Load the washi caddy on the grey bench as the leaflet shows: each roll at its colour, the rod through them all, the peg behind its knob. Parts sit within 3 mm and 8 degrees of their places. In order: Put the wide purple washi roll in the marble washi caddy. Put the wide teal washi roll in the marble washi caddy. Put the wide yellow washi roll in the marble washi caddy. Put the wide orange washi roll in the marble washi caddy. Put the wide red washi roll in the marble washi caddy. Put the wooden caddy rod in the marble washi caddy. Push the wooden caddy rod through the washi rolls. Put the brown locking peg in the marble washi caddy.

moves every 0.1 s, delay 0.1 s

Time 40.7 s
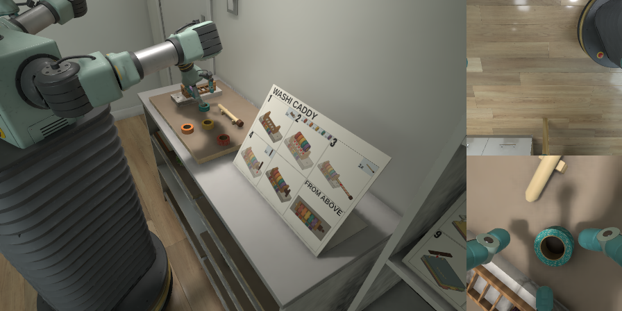C540 R472644520533593519420538454071t500456647i538522646m462522646e481565449 L299586531500600500586500448142t500582647i571459647m429459647e364551524

R499499500
hold
hold
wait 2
R502506501
R505513504
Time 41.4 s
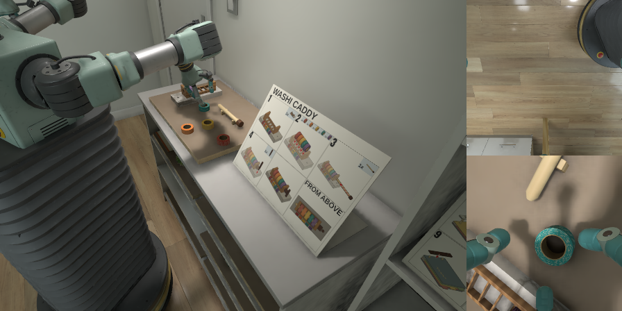C540 R472644520533593519420538454071t500456647i538522646m462522646e480565449 L299586531500600500586500448142t500582647i571459647m429459647e364551524

R507520506
R509522506
R508521505
R507518503
R504512501
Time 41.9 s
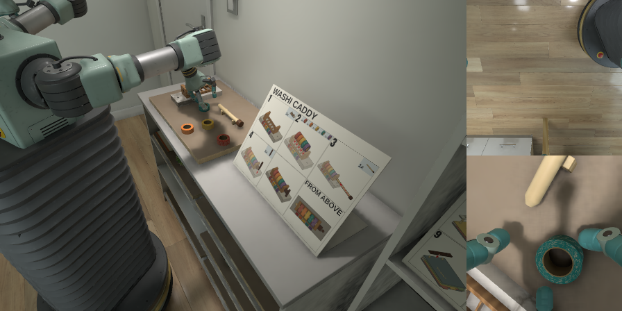C540 R475652523533593519420538454071t500456647i538522646m462522646e480571450 L299586531500600500586500448142t500582647i571459647m429459647e364551524

R502506500
R500502500500500500500
R500500499t500504500i497498500m503498500
Rt500508500i494497500m506496500
Rt500504500i495497500m505497500
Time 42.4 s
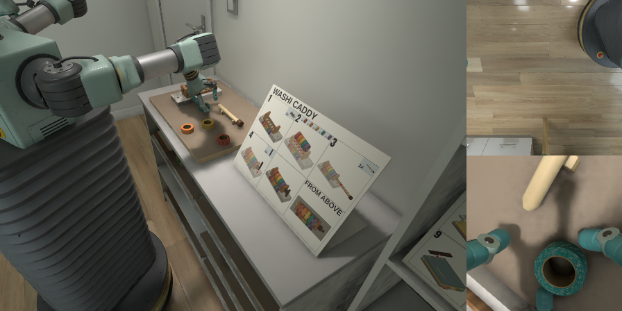C540 R475654523533593519420538454066t500460647i536521646m464521646e479573451 L299586531500600500586500448142t500582647i571459647m429459647e364551524

Rt500507498i491495498m509494498
Rt500503500i498499500m502499500
Rt500504501i497498501m503498501
Rt500501500i498499500m502500500
Rt500504498i493496498m507496498
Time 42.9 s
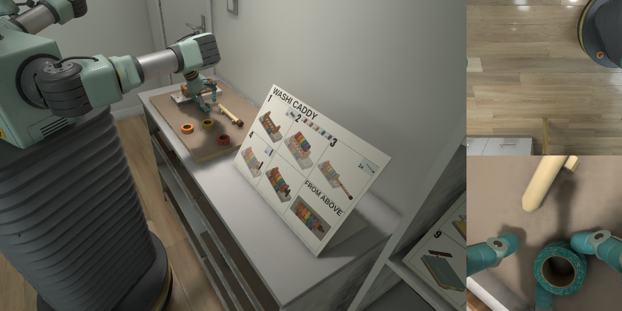C540 R476654523533593519419538454054t500466647i531517647m469517647e479573451 L299586531500600500586500448142t500582647i571459647m429459647e364551524

R500497499t500506498i490494497m510494497
R500488499i490495497m510495497
R499477500501500499500t500505499i489495497m511496497
R495459501503500496500
R489446504505500493500t500495502i499503501m501504501
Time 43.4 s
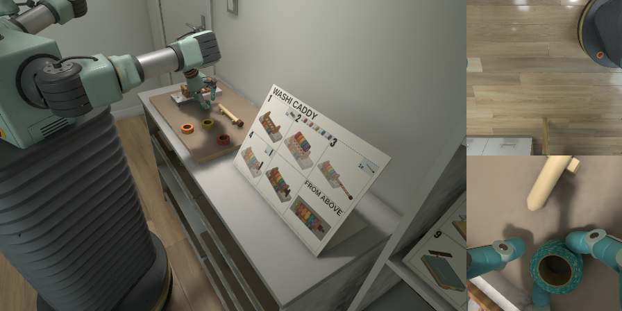C540 R475649523534592519420539454045t500473644i530513645m470513646e480569450 L299586531500600500586500448142t500582647i571459647m429459647e364551524

R476443510506500490500i499504501
R464450517507500488500i498505501m502505501
R457465521507500489500i497503501
R456480523506501490500m503501500e460486533
R452491525506501491500i496501500m504500500
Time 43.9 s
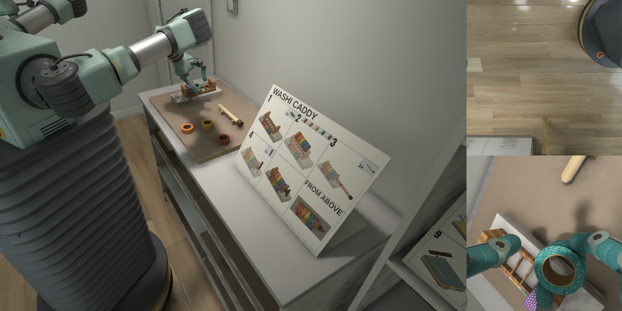C540 R464632530546585527426553458054t500467647i531519648m470518647e471558458 L299586531500600500586500448142t500582647i571459647m429459647e364551524

R449498526506500491500i496500499
R452503524505500491500i496499499
R461506519505500492500i495498499m505499499
R475505512i495498499m505498499
Ri495497498
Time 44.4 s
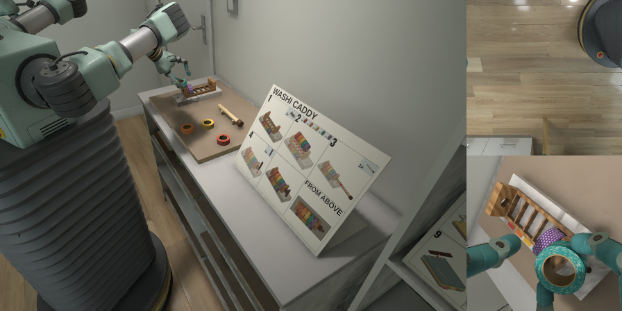C540 R448633540555577531433563462053t500467647i530519648m470518648e455558470 L299587531500600500586500448142t500582647i571459647m429459647e364551524

Rm506497498
Ri495497498
R500499498i495498498
Ri494498498m506498498
Rm507499498
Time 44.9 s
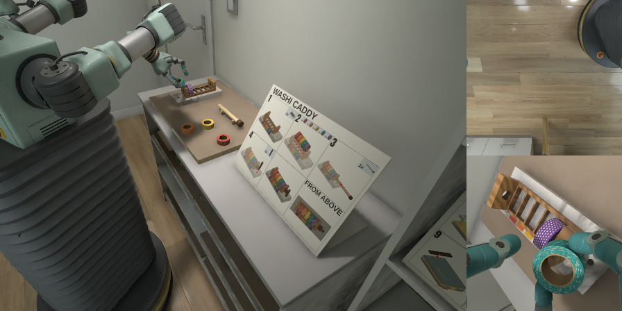C540 R447633541556577532433564463051t500467647i530516646m470516647e453559471 L299586531500600500586500448142t500582647i571459647m429459647e364551524

Ri493499499
hold
R501499498
hold
Ri492499499m507500499
hold
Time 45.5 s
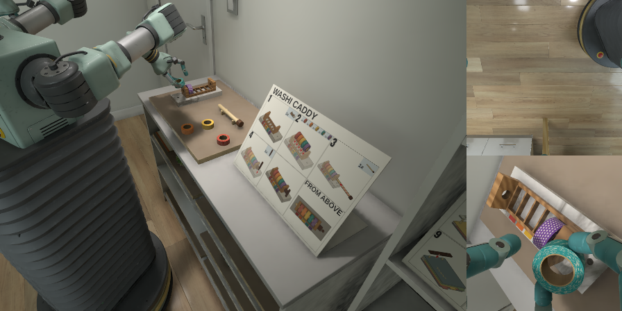C540 R447633541556577532433564463051t500467647i530516647m470516647e453559471 L299586531500600500586500448142t500582647i571459647m429459647e364551524

Ri491499498m508500498
Rm508499498
hold
R501501498m509499498
R500505498500499500500
R500510497i491499498
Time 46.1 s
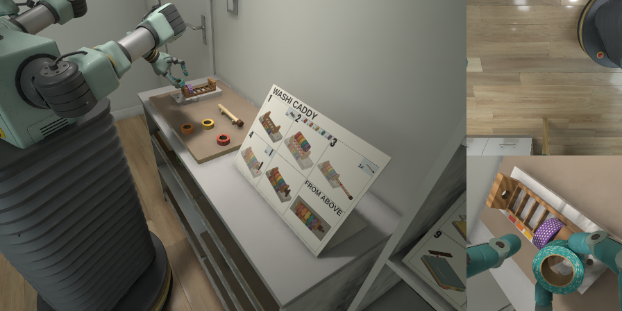C540 R447634541556577532433564463051t500467647i530516647m470517647e454559471 L299586531500600500586500448142t500582647i571459647m429459647e364551524

R500513497
R500514498
R501514499i490500497m510499498
R502513500
R505511501
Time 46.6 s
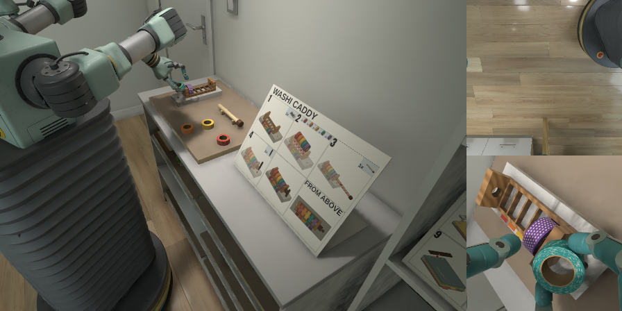C540 R447639540556577532433564462051t500467647i529517647m470517647e454563472 L299586531500600500586500448142t500582647i571459647m429459647e364551524

R506508502
R507505502i490499498
R504501500m511499498
R498496496i490498498
R494486494
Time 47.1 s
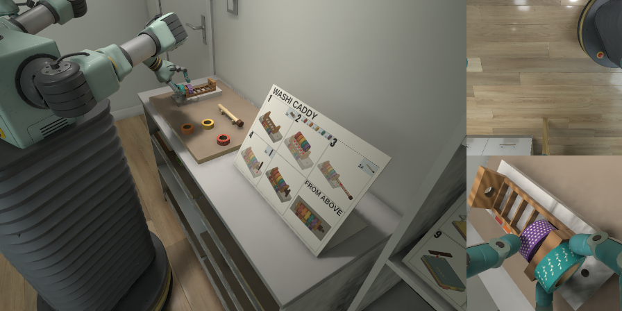C540 R448642541556577532433564462052t500467647i529518646m470517647e454565472 L299587531500600500586500448142t500582647i571459647m429459647e364551524

R493473494m511498497
R497462497i489497498m511498497
R502457500
R513461506m511498497
R525472514i489497497
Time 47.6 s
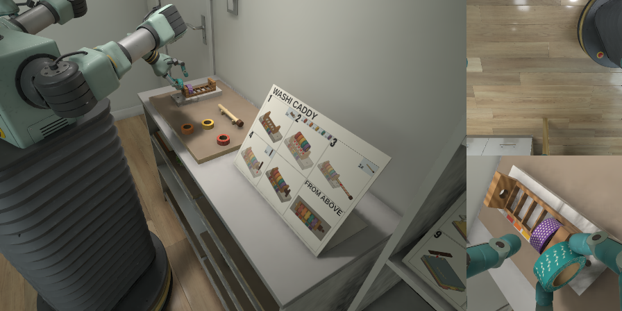C540 R447631540556577532434564462051t500467647i529517647m471517647e454556470 L299586531500600500586500448142t500582647i571459647m429459647e364551524

R537483521
R543493525m512498497
R540501523i488498497m512497497
R529509516i488498497
R516517508
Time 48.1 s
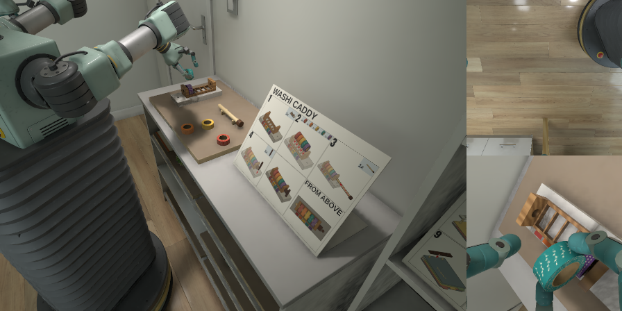C540 R461627548555577532433564462051t500467647i530516647m471517647e457559469 L299587531500600500586500448142t500582647i571459647m429459647e364551524

R506525502
R501528499
R498528497i487498497
R498522497
hold
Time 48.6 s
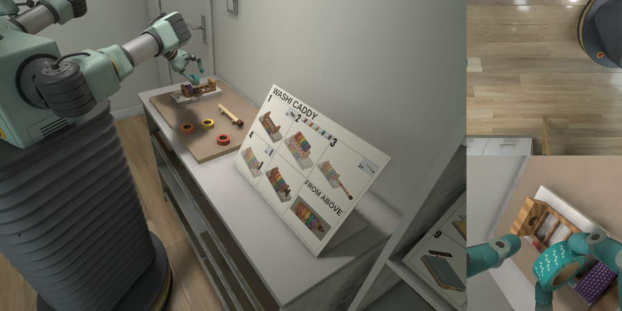C540 R463636550556577532433564462051t500467647i529516647m471516647e457566470 L299586531500600500586500448142t500582647i571459647m429459647e364551524

hold
Ri487498496
hold
Rm513498496
hold
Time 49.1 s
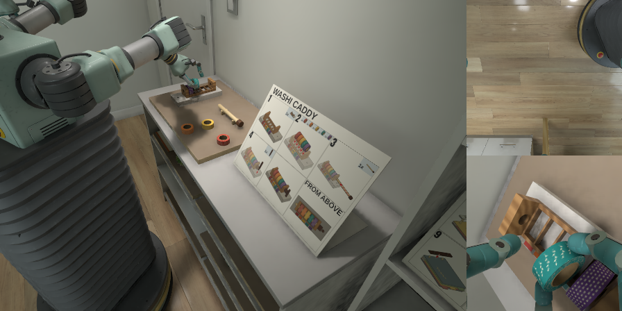C540 R463639550556577532433564462050t500467647i529516647m471516647e457567470 L299586531500600500586500448142t500582647i571459647m429459647e364551524

R500499498
R499501498501501499500m513499497
R498502497501501498500
R497503497501502498500
R498503497501501498500i486499496
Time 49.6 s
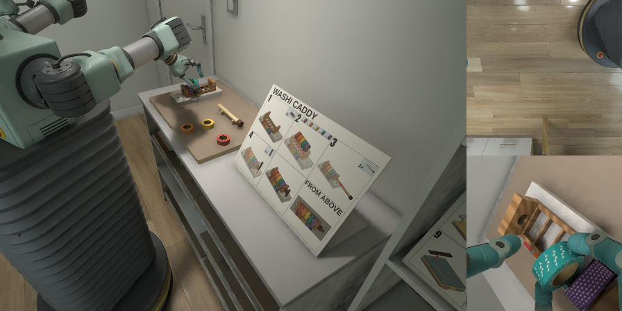C540 R463639549557576532434565463050t500467647i529516646m471516647e456568471 L299586531500600500586500448142t500582647i571459647m429459647e364551524

R499503497m514499496
R500504498
R502503499
R501503500502500498500
R500502498503500495500
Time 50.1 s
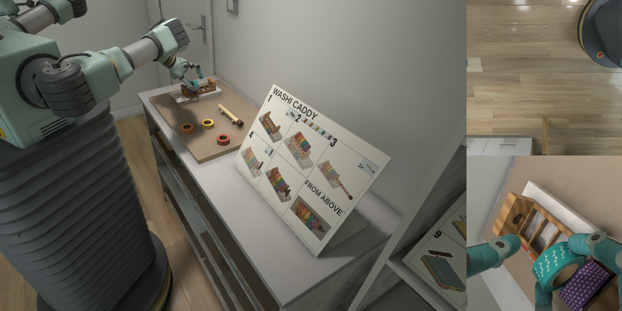C540 R462641549558575532435566464051t500467647i529516646m471516647e455569471 L299586531500600500586500448142t500582647i571459647m429459647e364551524

R498502497504500494500
R498501497m514499496
Ri486499497
Rm515499496
hold
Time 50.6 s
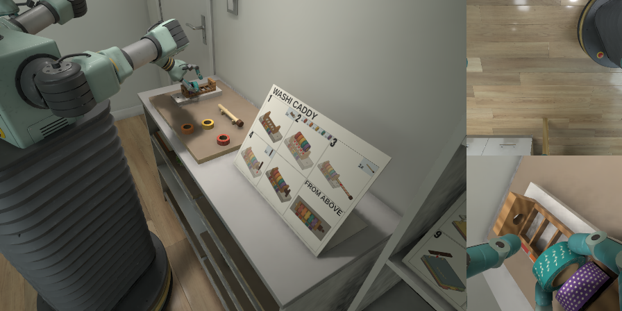C540 R462642549562570535438571466051t500467647i529517647m471517647e454570472 L299587531500600500586500448142t500582647i571459647m429459647e364551524

Rm515499496
Ri485498496
hold
hold
R499500498502500498500
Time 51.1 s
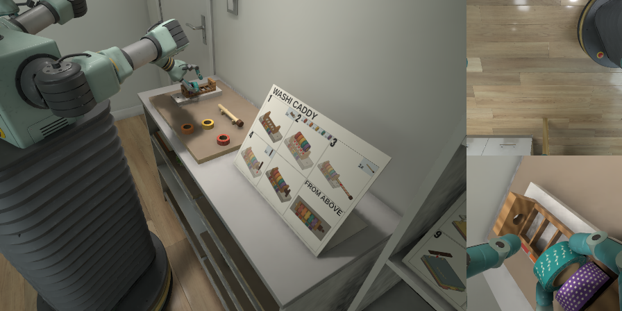C540 R462642549562570535438571466051t500467647i529517647m471517647e454570472 L299586531500600500586500448142t500582647i571459647m429459647e364551524

R498501498503500496500
R497502497504500494500
R497502497504500493500t500496500i488500496m511500497
Rt500489500i495504497m504504498
Ri497504497m502505498
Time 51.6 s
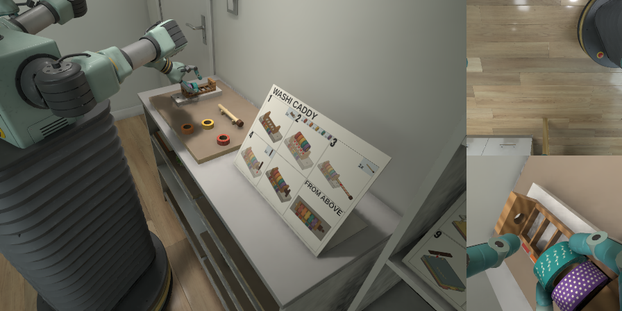C540 R461643549567565537443576469055t500463647i529518646m470518647e452570473 L299586531500600500586500448142t500582647i571459647m429459647e364551524

Ri498504498m501505498
Ri500504499m500504499
Ri501503500m499503500
Ri502503500m498502500
Ri503502501m497502500
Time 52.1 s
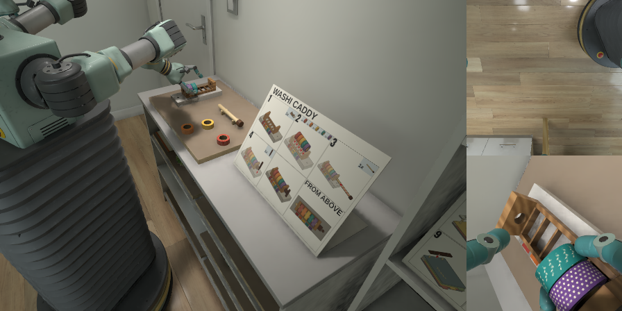C540 R461643549567564537444577469065t500456647i531523645m468523645e452570473 L299586531500600500586500448142t500582647i571459647m429459647e364551524

R501497499i505501501m495500501
R501489499i506499501m495498501
R501478498500500501500i505498501m496498501
R503464491498500504500
R506454482496500506500
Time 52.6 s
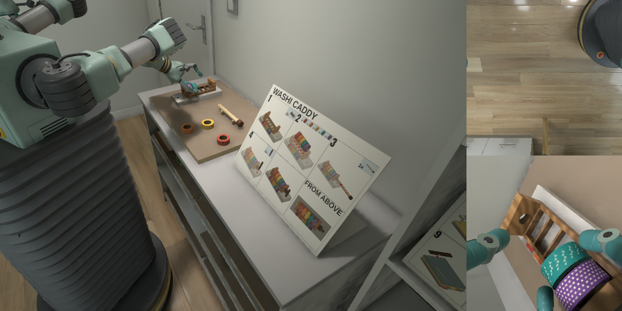C540 R461639548567565537443576469071t500456647i538522646m463522646e453567472 L299587531500600500586500448142t500582647i571459647m429459647e364551524

R511456467495500509500
R515464452494500510500
R519476440494500511500e547468460
R521486433493500510500
R522493430493500510500
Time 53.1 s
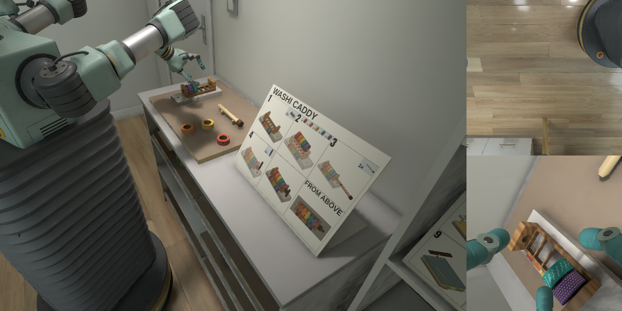C540 R466626531558575533435566464072t500456647i538522646m463522646e468552459 L299586531500600500586500448142t500582647i571459647m429459647e364551524

R522497428493500510500
R522498428494500510500
R521499429494500510500
R521504430494500510500
R520512433493500511500
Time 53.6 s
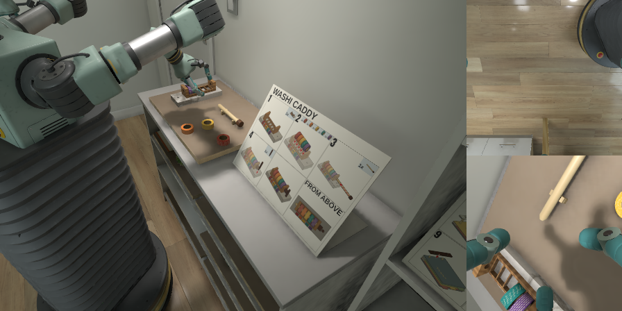C540 R473626504547584527427554459072t500456647i538522646m463522646e485549437 L299586531500600500586500448142t500582647i571459647m429459647e364551524

R517526442493500511500
R514538454493500511500
R509543470494499510500
R505540483495500508500
R502528492e503516499
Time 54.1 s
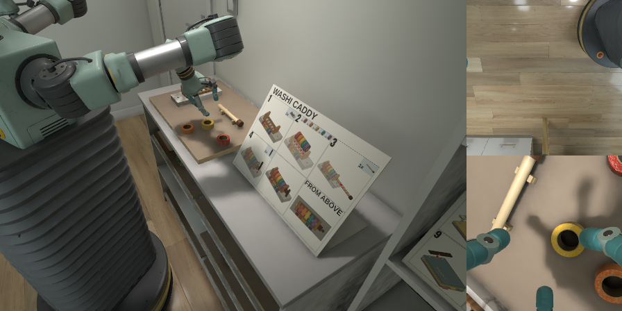C540 R478639487534592520420540455072t500456647i538522646m463522646e494558421 L299586531500600500586500448142t500582647i571459647m429459647e364551524

R500515496498500502500e500508503
hold
R499500499
hold
hold
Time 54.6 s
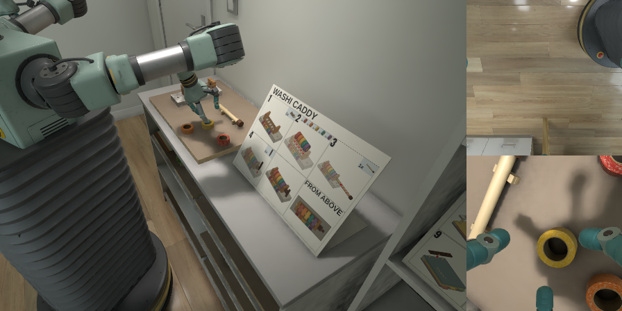C540 R478644486533593519419537454072t500456647i538522646m463522646e495560422 L299586531500600500586500448142t500582647i571459647m429459647e364551524

hold
hold
R498498500
R498498501
hold
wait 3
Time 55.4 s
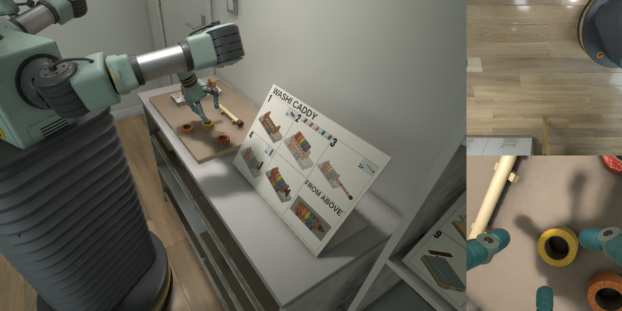C540 R478644486533593519420537454072t500456647i538522646m463522646e494560422 L299586531500600500586500448142t500582647i571459647m429459647e364551524

R502507500
R504515502
R506522503
R507523504
R506521503
R506518503
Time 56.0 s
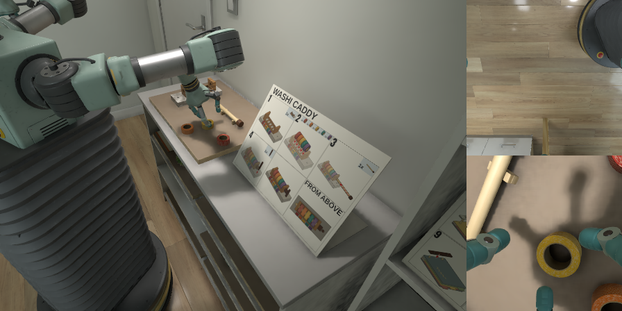C540 R480650488532593518419537454072t500456647i538522646m463522646e495565424 L299586531500600500586500448142t500582647i571459647m429459647e364551524

hold
hold
R500501500
Rt500504500i496498500m503498500
Rt500511500i490495500m509494500
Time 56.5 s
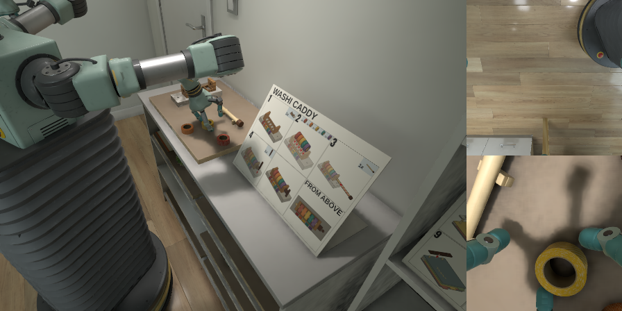C540 R481654488533593519420537454072t500456647i538522646m463522646e495567424 L299586531500600500586500448142t500582647i571459647m429459647e364551524

Rt500504499i495498499m504497499
Rt500507498i491495498m509494498
Rt500503500i498498500m502499500
Rt500502500m502499500
Rt500503500i495497499m505498499
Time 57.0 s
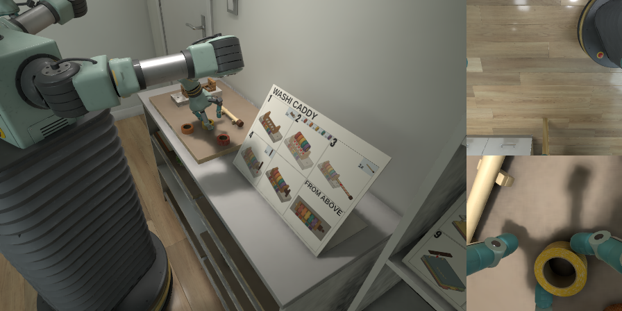C540 R481654488533593519420537454054t500466646i531517646m469517646e495567424 L299586531500600500586500448142t500582647i571459647m429459647e364551524

Rt500506498i490495497m510495497
Ri490495497m510495497
Rt500506499i489495497m511495497
R499497499
R499489499
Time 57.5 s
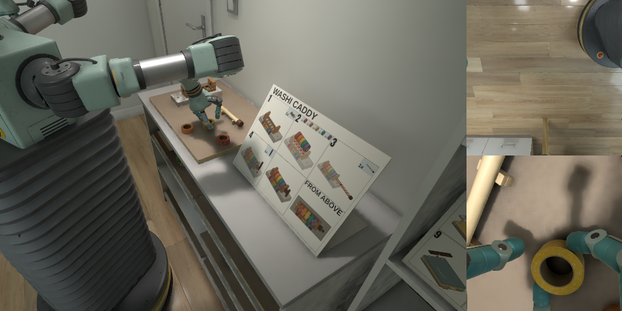C540 R481654488533593519420537454045t500473644i530513646m470513645e495567424 L299586531500600500586500448142t500582647i571459647m429459647e364551524

R499479500t500493502i499504501m501504501
R496464503502500498500m501505502
R492453509503500495500t500494502i498505502e494470506
R483452521504500493500i497503501m503503501e485470523
R474458533504500492500e477472538
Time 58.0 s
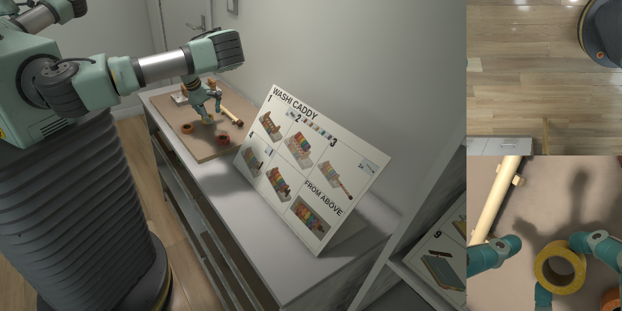C540 R480644490535591521421540455053t500467646i531518647m469518647e493559425 L299586531500600500586500448142t500582647i571459647m429459647e364551524

R466471545505500492500i496500499e469483552
R461482552505500492500i496499499m504500499e462491560
R458490556505500492500i496498499m504499499e457497562
R457495557505500492500i496498499
R457496557505500493500i495498498m505498498
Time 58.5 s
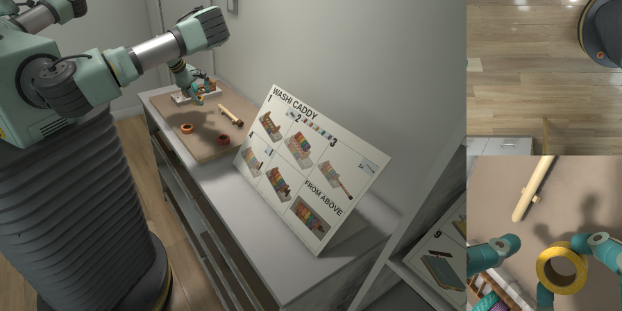C540 R468634509545586525425551457054t500467647i530519648m470519648e480554446 L299586531500600500586500448142t500582647i571459647m429459647e364551524

R457497557505500493500i495498498
R457497557505500493500i495498498m505498498
R458498556505500493500i495498498m506498498
R462498549504500494500
R469498539504499495500i494498499
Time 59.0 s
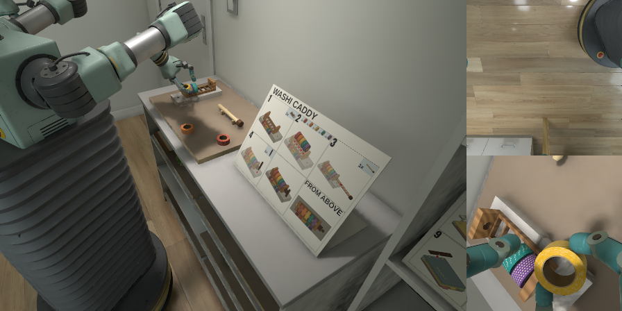C540 R453634532553580530431561461052t500467647i530517646m470517647e460557466 L299586531500600500586500448142t500582647i571459647m429459647e364551524

R480498524m506498499
Ri493498499
R497498503501500499500m507498499
hold
Ri493499499
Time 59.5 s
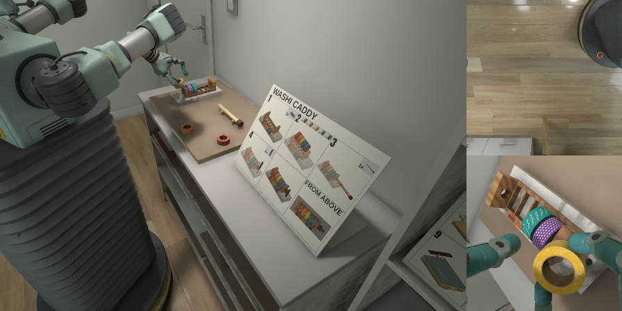C540 R447633541556577532433564462051t500467647i530516647m470516647e453559471 L299586531500600500586500448142t500582647i571459647m429459647e364551524

hold
Ri492499498m508499498
Ri492499498m508500498
R501499498
R502499497i492499498
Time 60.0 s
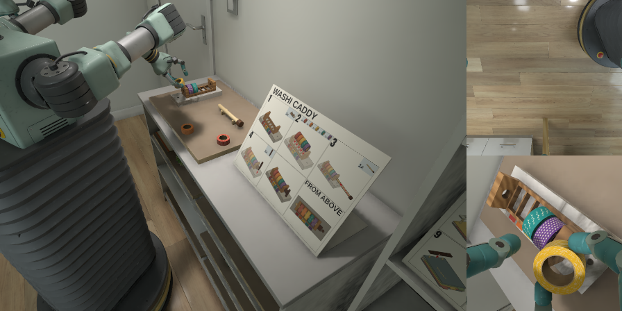C540 R447633541556577532434564462051t500467647i530516647m470516647e453559471 L299587531500600500586500448142t500582647i571459647m429459647e364551524

Ri491499498
Rm509499498
hold
hold
R500503499
R500508499i490500498
